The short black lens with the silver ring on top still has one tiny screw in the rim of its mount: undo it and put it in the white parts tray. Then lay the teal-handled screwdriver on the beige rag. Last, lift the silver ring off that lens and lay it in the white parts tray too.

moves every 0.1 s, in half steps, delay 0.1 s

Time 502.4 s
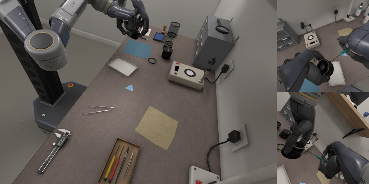C548 R510583410543589482590457499000t518535607i519554609m507545564r490543557l478542552e446570345 L513591435467591473408475531055t515486624i524417625m505416625r490457556l478458551e487588515

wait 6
R498498501
hold
hold
hold
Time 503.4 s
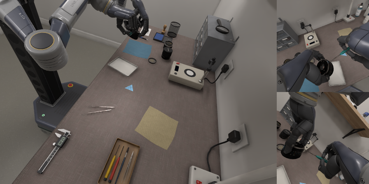C548 R510583410543589482590457499000t518535607i519554609m507545564r490543557l478542552e446570345 L513591435467591473408475531055t514486624i524417625m505416625r490457556l478458551e487588515

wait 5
R497498499
R497498497
R497498497
R497498497 Lt505458487m501522494
hold
hold
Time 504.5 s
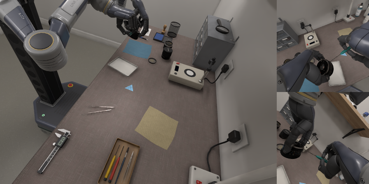C548 R510583409543589482590457499000t518535607i519554609m507545564r490543557l478542552e446570345 L513591435467591473408475531055t515486624i524417625m506416625r490457556l478458551e487588515

hold
Lt501478496i498511499m500512498
Lt499500500i500501500m500501500
Lt500501500i500499500m500499500
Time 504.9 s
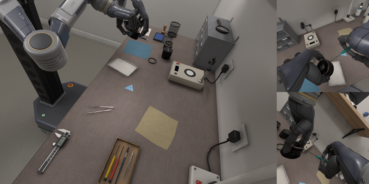C548 R510583409543589482590457499000t518535607i519554609m507545564r490543557l478542552e446570345 L513591435467591473408475531057t515488625i524417625m506416625r490457556l478458551e487588515

Lt500501500i500498500m500498500
hold
Lt501492500i499503500m500503500r500503510l501503509
Lt501484498i499508500m500508499r500503508l501502507
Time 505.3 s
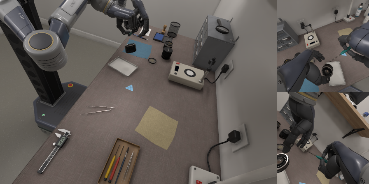C548 R510583409543589482590457499000t518535607i519554609m507545564r490543557l478542552e446570345 L513591435467591473408476531057t515487625i524416625m506414625r490458558l479460553e487588515

Lt500500499i500503500m500503500r500502508l500501507
Lt500506500m500502500r500500502l500500502
R497498499 Lr500500502
hold
